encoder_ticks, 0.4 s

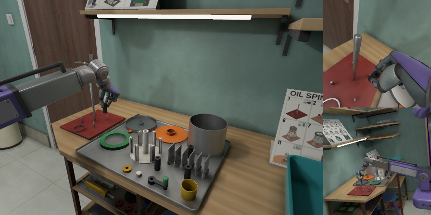R joints 7 101 162 22 -75 -15, 755 6 111, -13 23 -96, 97 21 -8, 14, tips 15 31 121, 23 61 122, 6 60 123, -8 29 64, -17 31 56. Torso joints 483. Base. Camera 193 -738 484, 75 53 -39, 59 -81 3
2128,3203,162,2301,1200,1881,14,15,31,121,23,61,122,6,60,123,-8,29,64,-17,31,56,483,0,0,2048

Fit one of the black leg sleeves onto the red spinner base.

2111,3182,174,2298,1234,1886,0,15,43,117,22,57,121,6,53,120,-8,29,63,-16,31,57,483,0,0,2048
